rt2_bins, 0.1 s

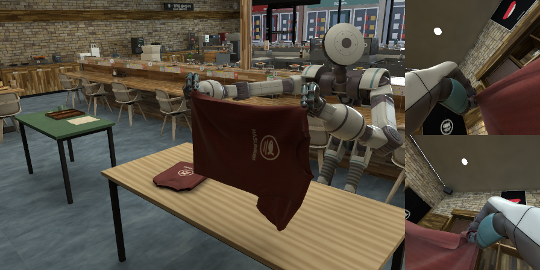R 1047 -300 626, 67 70 -25, 18 17 97, 0, tips 22 47 154, 30 63 155, 4 57 153. L 1049 293 626, 86 44 -25, -23 -10 -97, 0, tips 20 -47 153, 30 -64 155, 8 -55 151. Base. Camera 2151 883 909, -66 -68 -30, -71 70 -4

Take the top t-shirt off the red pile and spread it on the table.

0 137 128 127 127 129 125 255 128 128 128 128 128 128 128 128 128 137 129 127 128 129 127 254 128 128 128 128 128 128 128 128 128 128 128 128
